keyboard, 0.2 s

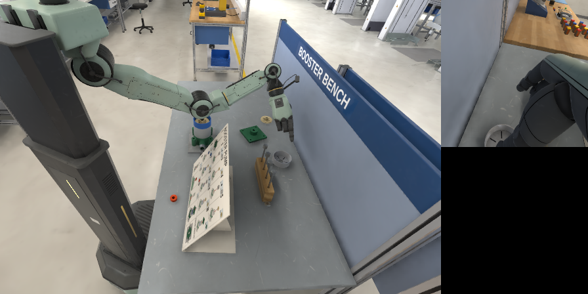R 342 600 777, 42 91 -4, -11 0 -99, 75, tips 19 -8 149, 20 120 150, 8 52 89, -14 48 79. Base. Camera 808, 3 68 73, 100 -4 0

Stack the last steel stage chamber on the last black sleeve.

> a16 f45 s1
